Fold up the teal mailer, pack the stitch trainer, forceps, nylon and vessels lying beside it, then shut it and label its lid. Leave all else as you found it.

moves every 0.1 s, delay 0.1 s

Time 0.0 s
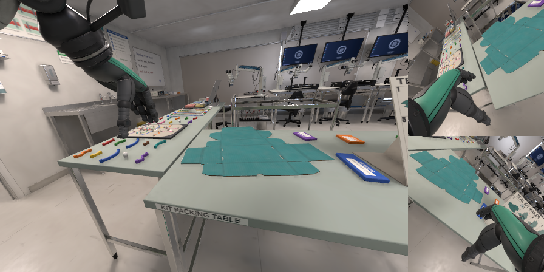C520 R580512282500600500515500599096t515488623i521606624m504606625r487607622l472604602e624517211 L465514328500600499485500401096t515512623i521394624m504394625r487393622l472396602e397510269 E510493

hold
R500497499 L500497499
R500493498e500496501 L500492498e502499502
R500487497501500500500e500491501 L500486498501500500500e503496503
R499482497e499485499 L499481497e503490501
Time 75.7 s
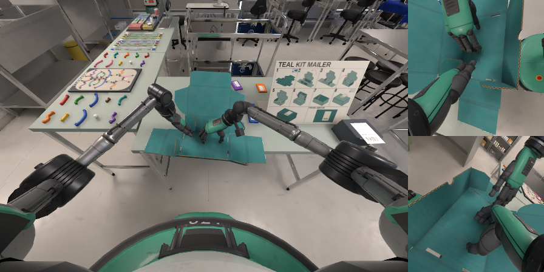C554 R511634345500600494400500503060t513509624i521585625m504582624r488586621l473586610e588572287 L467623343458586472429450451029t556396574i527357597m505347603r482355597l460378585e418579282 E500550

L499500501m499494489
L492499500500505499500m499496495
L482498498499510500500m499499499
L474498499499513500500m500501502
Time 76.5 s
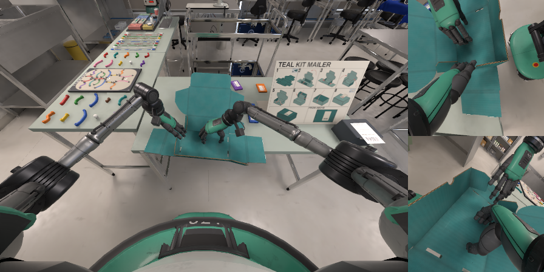C554 R512634345500600494400500503060t513509624i521585625m504582624r488586621l473586610e588572287 L454621343453587483419450469031t556396574i527357597m504343595r482355597l460378585e410576279 E500550

L462496499500516498500
L464496493500514498500m500502503
L469496491500511498500
L482497494499506499500
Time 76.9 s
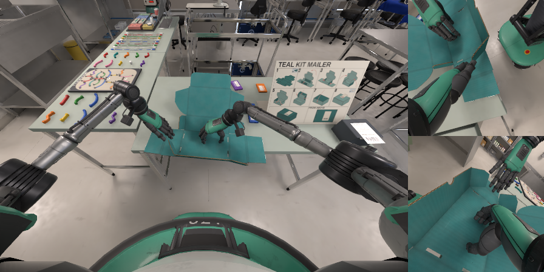C554 R511634345500600494400500503060t513509624i521585625m504582624r488586621l473586610e588572287 L439619343453588495413452488030t556396574i527357597m504346601r482355597l460378585e401572275 E500550

hold
hold
hold
R502504490499502500500
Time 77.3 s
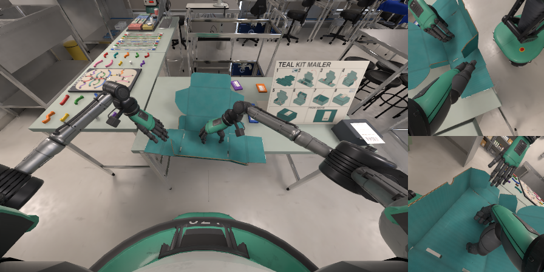C554 R511634345500600494400500503060t513509624i521585625m504582624r488586621l473586610e588572287 L434619342453588497412453493030t556396574i527357597m504347602r482355597l460378585e398571272 E500550

R501500482498504500500
R500499472498507500500
R500499465499508500500t500499500m501502501l500501500
R500500462499508500500t500499500
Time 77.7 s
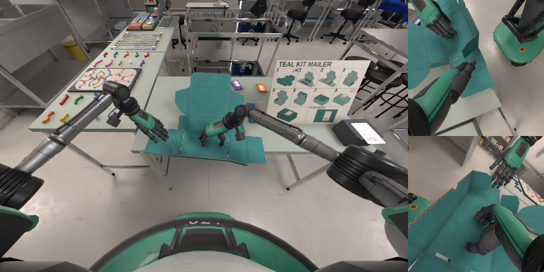C554 R512634339500600493400500509061t515509624i521585625m503584625r488586621l473586610e593573282 L434619341453588496412453493030t556396574i527357597m504347602r482355597l460378585e398571272 E500550

R500500465499505500500m501501500
R502500475499499500500m500501500l499502499
R504500484499493500500
R503500492
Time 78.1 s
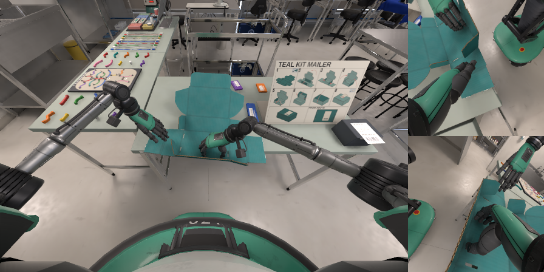C554 R512634325499600493401500515062t515509624i521585625m504586625r488586621l473587610e601573275 L434619342453588496412453493030t556396574i527357597m504347602r482355597l460378585e398571272 E500550

R501500499500497500500
R500500512500498500500
R500499526500496500500
R500499535500496500500
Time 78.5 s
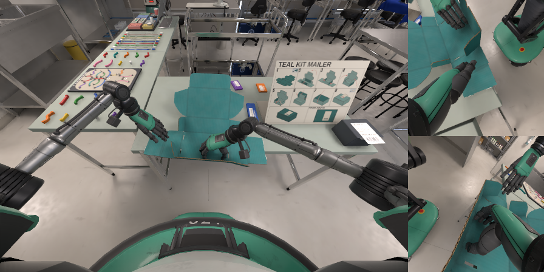C554 R513634325500600493400500509062t515509624i521585625m504586625r488586621l472588609e600573276 L434619342453588496412453493030t556396574i527357597m504347602r482355597l460378585e398571272 E500550

R500499537500495500500
R500501533500496499500
R500502526500497500500
R500506515
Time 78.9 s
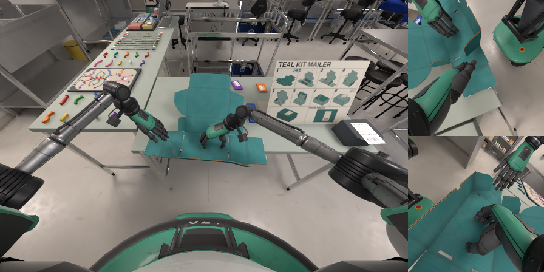C554 R513634339500600492400500502062t515509624i521585625m504586625r488586621l472588609e592573283 L435619341453588496412453493030t556396574i527357597m504347602r482355597l460378585e398571272 E500550

R501510507
R502510502m499500501
R502510501500500498500m499501501e500499501
Rm498501501 L500501502500500500500
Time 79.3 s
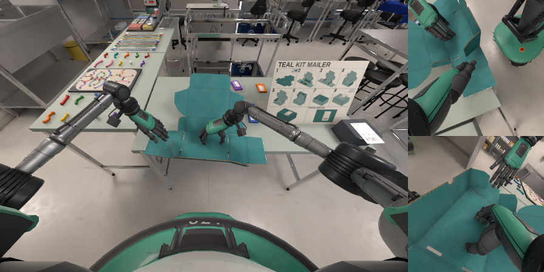C554 R512634344499600492400499501062t516508624i521585625m505585624r488586621l472588609e588573287 L434619342453588496412453493030t556396574i527357597m504347602r482355597l460378585e398571273 E500550

Rm498502502
hold
Rt498501500 Le506509497
Rt497501501 Le514518495
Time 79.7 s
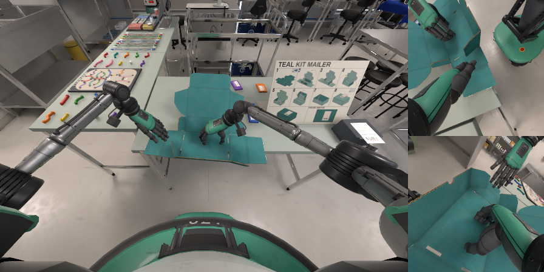C554 R512634344500600493400500500062t516507624i521585625m505584624r488586621l472588609e588572287 L434618342453588497412453493030t556396574i527357597m504347602r482355597l460378585e398571273 E500550

Rm497503503 Le519523495
Le521523495
Rt497501500m497504503 Le523522496
L500501501e518515497
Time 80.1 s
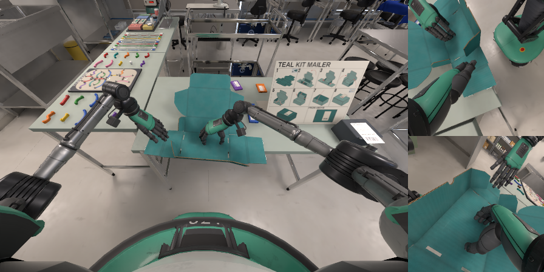C554 R512634344500600493400500500062t516507625i521585625m504584625r488586621l472588609e588572287 L434618342453588497412453493030t556396574i527357597m504347602r482355597l460378585e405579271 E500550

Rt496502499
Rm498505502
hold
hold
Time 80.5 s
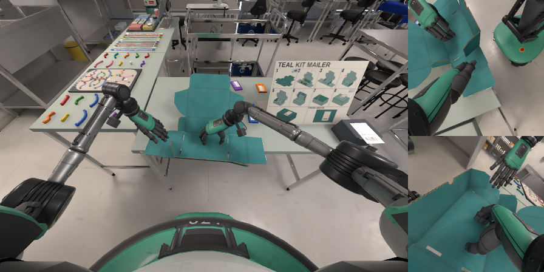C554 R512634344499600493400499500061t514509624i521585625m504584625r488586621l472588609e588572287 L434619342453588497412453493030t556396574i527357597m504347602r482355597l460378585e409583270 E500550

Rm497506502 L499505493501495497500
Rt499500500 L498510484503490493500
Rt500500501 L496513477504486490500
Rm497506502 L495514474505485489500
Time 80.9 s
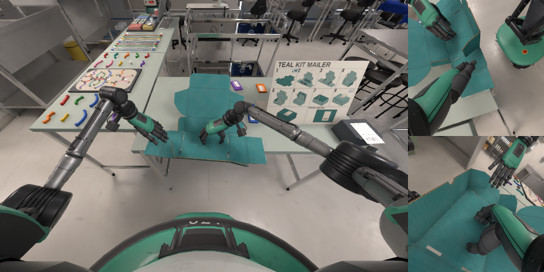C554 R512634344499600493400499500061t513509624i521585625m504585625r488586621l472588609e588572287 L434621338457590496411457486030t556396574i527357597m504347602r482355597l460378585e407585265 E500550

Rt501499500 L495515473505485490500
L496515473505485490500
Rm498506502 L496515473505485490500e502508448
Rt501499500m498507502 L496515472505485490500e507507447
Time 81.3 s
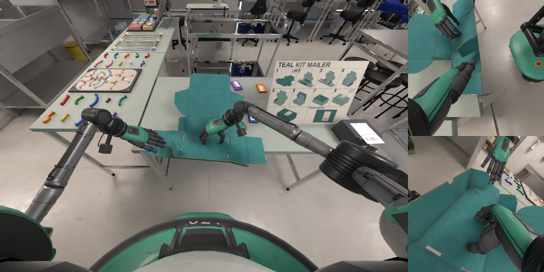C554 R512634344499600493400499500061t514509624i521585625m503585625r488586621l472588609e588572287 L433626327473596495411473464030t556396574i527357597m504347602r482355597l460378585e404588245 E500550

L495515472505485490500e511505447
L495515473505485490500
L495515472505485490500
Rt502498500 L496515472505485490500
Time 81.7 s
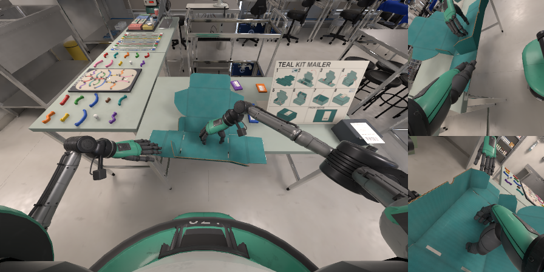C554 R512634344499600493400499500061t514509624i521585625m504585625r488586621l472588609e588572287 L432632315488599499418490444030t556396574i527357597m504347602r482355597l460378585e408590223 E500550

Rm499507502 L496517472505484490500
L496520474505485490500
L497526477505486492500
L499531483505487493500e533497475
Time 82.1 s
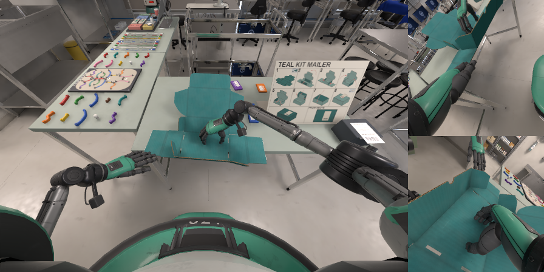C554 R512634344499600493400499500061t515509624i521585625m504585625r488586621l472588609e588572287 L431638304503600506432507427030t556396574i527357597m504347602r482355597l460378585e419588203 E500550

Rt502497500 L501531494504489495500e526502489
R502510499 L503526506504493497500e509503501
L503515518502497499500e491504510
L501501524e485505516
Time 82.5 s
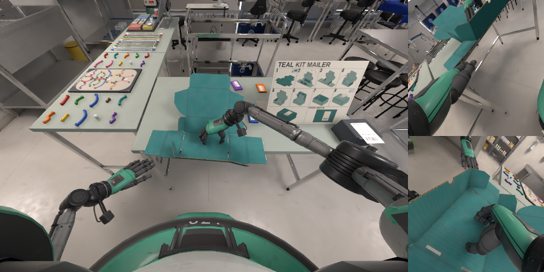C554 R512634344499600493400499500062t515508624i521585625m504586625r488586621l472588609e588572287 L431650301510599514445517418030t556396574i527357597m504347602r482355597l460378585e428588197 E500550

L499485520501503499500e486503514
L497474515502506499500
Rm498507503 L496473519502510499500
Rt500499501 L496477528502515498500
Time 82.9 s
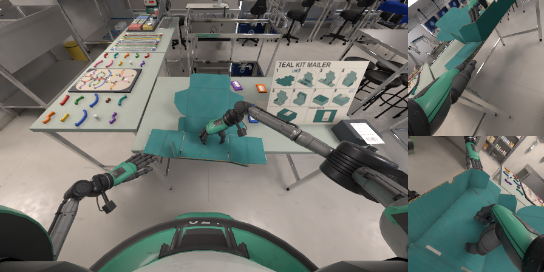C554 R512634344499600493400499500063t516508624i521585625m504586625r488586621l472588609e588572287 L431646308511598515443519420029t556396574i527357597m504347602r482355598l460378585e422589202 E500550

L497482532502518496500
Rt499501500 L499485532503518495500m500498497
L501489530504518494500m500497497
Rt498502499 L502491528505517493500m501497497
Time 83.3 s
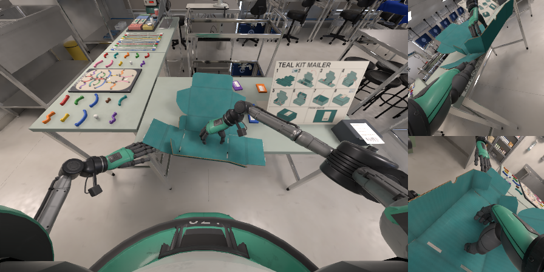C554 R512634345499600494400499501065t516506625i521585625m501587626r488586621l472588609e589572287 L430638319519597515427524436028t556396574i528357598m504348604r482355598l460378585e412591216 E500550

Rt499501500m501505502 L504493526505516491500i498498498m501498497
L506494525505516491500m501497497
Rm502504501 L510494523505515490500i496497497
Rm503503502 L514494519505514489500m501499498
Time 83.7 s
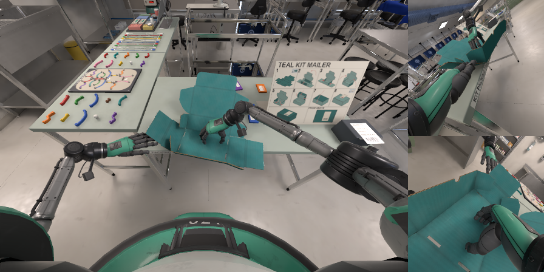C554 R512634345498600494400498501064t515508624i521585625m501588626r487586621l472588609e589572287 L432635329534593516417537458029t556396574i530358598m504346602r482355598l460378585e408592233 E500550

L520494515505513487500i495498498m500498498
Rm503501502 L525494512504512486500i494498498m501499498
Rm504500501 L530492510503509486500
L532489507502507487500i498500500
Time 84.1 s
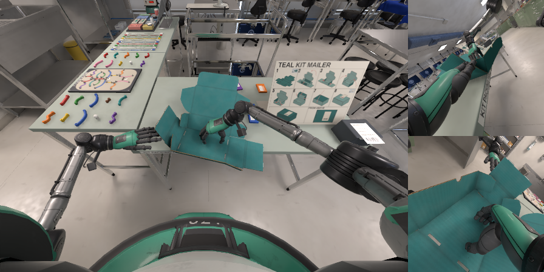C554 R512634345498600494400499501063t515509625i521585625m502589626r487586621l472588609e589572287 L439632335552584515419554478031t556396574i527356596m504346601r482355598l460378585e411593247 E500550

Rm505499501 L527483505502505491500i502501501
L521478503501503495500i502502501m500500499
Rt499499499m504498501 L518474502i502501501
L517474502500501499500m500499499
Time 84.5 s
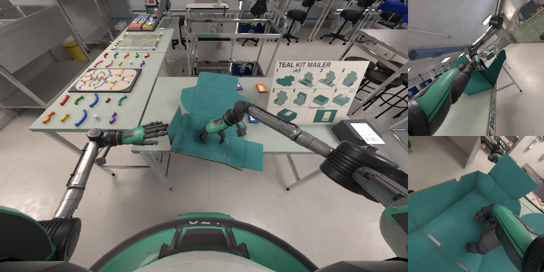C554 R512634345499600494400499501064t515508625i521585625m504588625r487586621l472588609e588572287 L451625337564576512425565485030t556396574i526356597m505346601r482355598l460378585e416594251 E500550

L519478501500502502500m500497497
Rm502498502 L522483501499503505500m500500502
Rm501498502 L520489502499505510500
Rt500500501m501497502 L516493503498507514500
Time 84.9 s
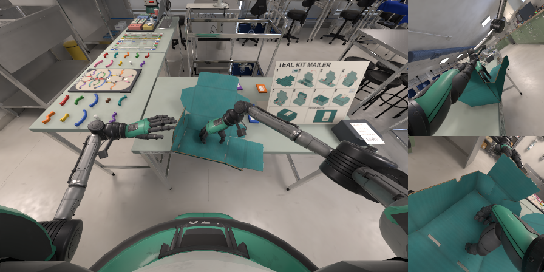C554 R512634345499600494400499501064t515507624i521585625m505587625r487586621l472588609e588572287 L459616337562578510423563487031t556396574i527357597m504344599r482355598l460378585e416595250 E500550

Rt500501501 L513498504498508517500m500501500
Rm501497502 L513502504498508518500l500499500
L515508503498505519500m499501501
Rm500497501 L517513501498502519500m498502501l500501502
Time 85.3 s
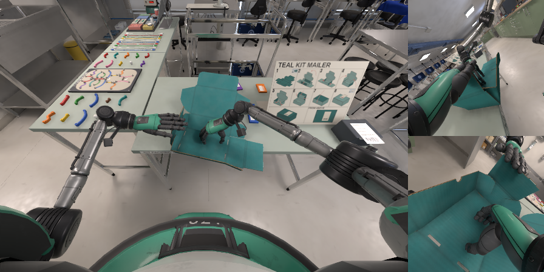C554 R512634345499600494400499501064t514507624i521585625m505587625r487586621l472588609e588572287 L464615338544590503410544495030t556396574i527356597m506345601r482355598l460376584e414592258 E500550

Rm500496501 L514513500499500518500m498500500
L510510500499500516500m498501500l500503504
L506506501499500510500m498499497l500504504
Rt501502500 Lm498499497
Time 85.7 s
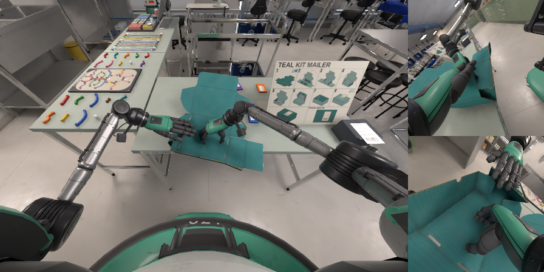C554 R512634345499600494400499501064t514507625i521585625m504587625r487586621l472588609e588572287 L469619337521598501402521497029t556396574i527356597m505348604r482355598l461376585e414590261 E500550

Rt502502500
Rm501495501 Lm500497495l498500499
Ll498499498
Lm501498497
Rt502502500 Lm501498497
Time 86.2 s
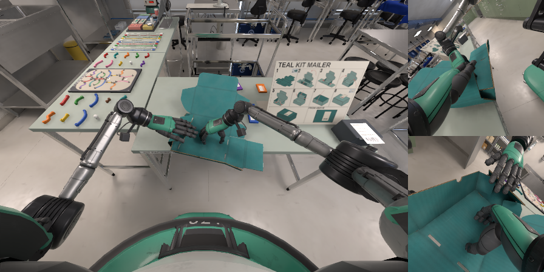C554 R512634345499600494400499501064t515507624i521585625m504587625r487586621l472588609e588572287 L469620337518598501402518497029t556396574i527356597m504349605r482355598l460378585e414590262 E500550

Lm501498496l500501501
Rt502503500 Lm501497495l500500501
Rm500495501 Lm500497495l500500501
Rm500494501 Lm500497494
L499500501m500497494
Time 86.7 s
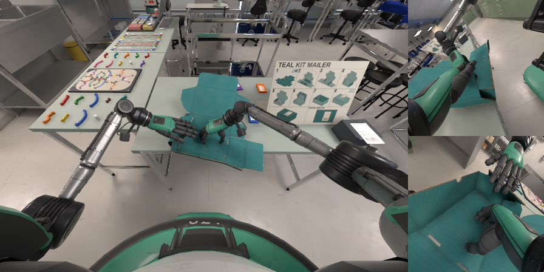C554 R512634345499600494400499501063t515508624i521585625m504586625r487586621l472588609e588572287 L469620337518598501402518497029t556396574i527356597m505348604r482355598l459377585e414590262 E500550

L493494502500500494500m500498494l501502501
L485488502500499488500m500498494
Rt501502500 L470483500500497487500m500499497l501501500
L456480498500495489500m500501502l501500500
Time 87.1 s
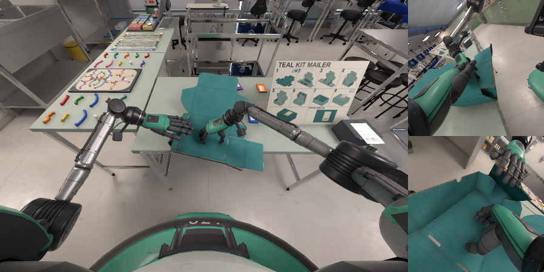C554 R512634345499600494400499500063t515508624i521585625m504586625r487586621l472588609e588572287 L466616338528596501404528496030t556396574i527356597m505346599r482355597l460378586e413590260 E500550

Rm501494501 L448480496500493493500l501501500
L446482496500493498500l500499500
Rm501494501 L445485496499493502500m500500501l500499500
L445486497499493504500l499499499
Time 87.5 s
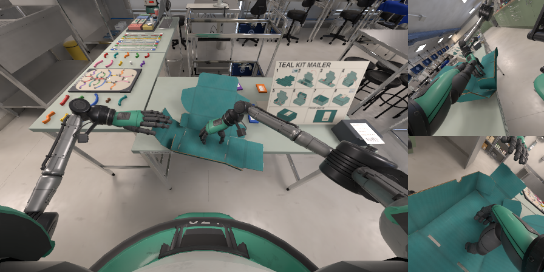C554 R512634345499600494400499501062t515508624i521585625m504586625r487586621l472588609e588572287 L445608336535593505408536487029t556396574i527356597m505347602r482355597l461378585e405587254 E500550

L450489497499494504500
L459491498499495503500
Rm500493501 L476495499499497502500l500499500
Rt500502500
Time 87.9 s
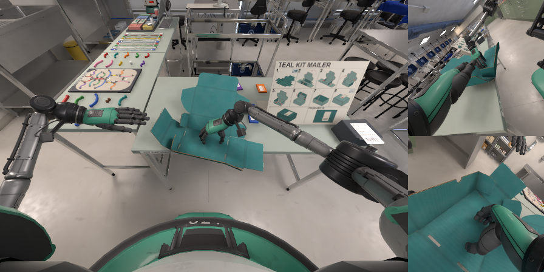C554 R512634345499600494400499501062t516508624i521585625m504586625r487586621l472588609e588572287 L425604335531595507408532479030t556396574i527356597m505347602r482355597l460378585e398582250 E500550

Rt500501500
Ll500500499
Ll500501500
hold
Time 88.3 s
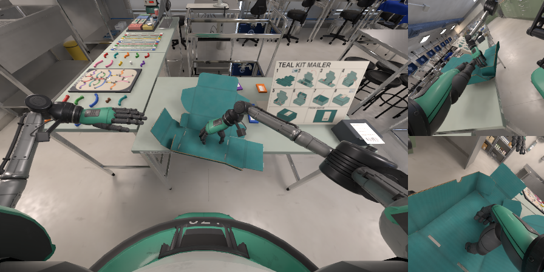C554 R512634345498600494400498501062t515508624i521585625m504586625r487586621l472588609e588572287 L425604335530595507407531479030t556396574i527356597m505347602r482355597l460377586e397582250 E500550

Rm501494501 Lt503502501i500502502l500501500
Lt518519511i498510510m500507506r500502502l500501500
Lt521547530i496520518m499519515r502510510l501500500
Lt501575544i495527521m499534520r503518516l505504505
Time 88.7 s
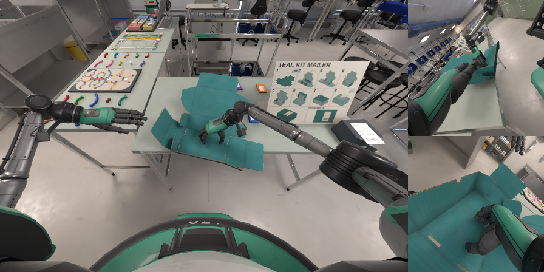C554 R512634345498600494400498501062t515508624i521585625m504586625r487586621l472588609e588572287 L425604335530595507407531479034t566405580i526362603m505350606r482356599l461381590e397582250 E500550

Rt499501501 Lt458591540i496527517m499536515r504529519l508507507
Lt445573524i498518510m500527509r503521513l508509508
Lt454545505i499511505m500515503r502515507
Rm501494500 Lt476520497r501511504l503504504
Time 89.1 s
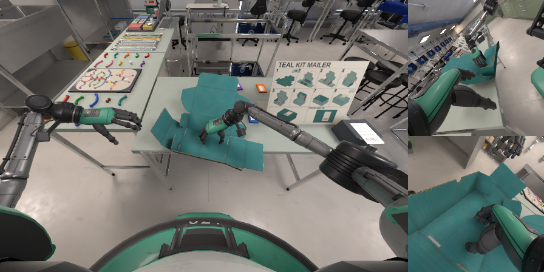C554 R512634345499600494400499501062t515509625i521585625m504586626r487586621l472588609e588572287 L425604335530595507407531479094t532500626i521391623m504390625r487384619l469389598e397582250 E500550

Rt499500500 Ll502505504
R504505496498501498500 L509498504500502502500t495494500i500506501m500506500r500511501l502508505
R504496496498504498500 L523495509499506504500t498486501i500511501m500511500r500513500l502511506
R502485496499506499500t500500499 L538491515499509505500t499485501i500512501m500512500r500511500
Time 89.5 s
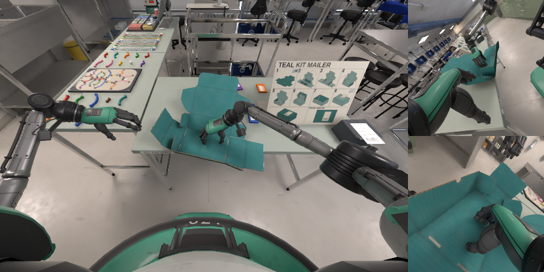C554 R512634344500600493400500502060t515509625i521585625m504583625r487586621l472588609e589572287 L427603335529596506406530481095t516508624i521398625m504397625r487397622l471397603e397582250 E500550

R500474497500508500500t500499499m500501500 L547489517500511506500t500488500i500512500m500512500r500512500l501507503
R499469497500508500500m499505500 L550488518500512507500t500496500i500510500m500511500r500511500l500506503
R499468498500508500500 L550487518500512507500t500496500i500504500m500505500r500505500l500508503
R499469497499508500500 L550488518500512507500t499500500m500501500r500504500
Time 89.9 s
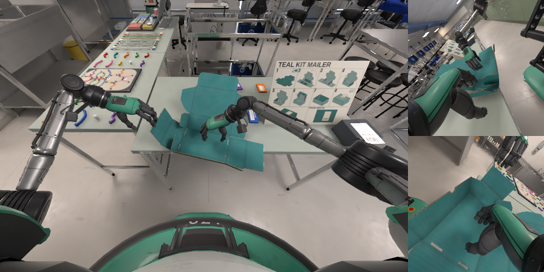C554 R512624343499600493401500513061t514508624i521585625m504583625r487586621l472588609e593570285 L445599342520598501402520496067t515494624i521413625m504412625r487412622l472407608e402580263 E500550

R501470496499509499500m500502500 L551489518500512507500t500492500i500502500m500501500
R509474495500507498500 L551493515500511507500t500499500i500502500m500502500
R520482493500505497500 L552501511500510507500t500494500i500503500
R529489490499504495500 L550513505499509506500t500502500i500501500
